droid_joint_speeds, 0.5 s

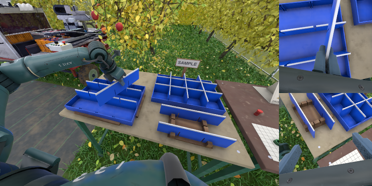R joints -12 57 56 114 -73 100 -61, 337 -417 245, 49 58 -65, 87 -37 33, 110. L joints 92 60 -85 111 -99 74 31, 507 234 175, 40 -16 -90, -36 -93 0, 4. Torso joints 346. Base. Camera 111 23 482, 73 20 -65, 27 -96 0

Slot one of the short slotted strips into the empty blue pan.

[0.00, 0.00, 0.00, 0.00, 0.00, 0.00, 0.00, 0.00, -0.08, 0.22, 0.02, -0.25, -0.13, 0.02, 0.13, 1.00, 0.000, 0.000, 0.000, 0.000]
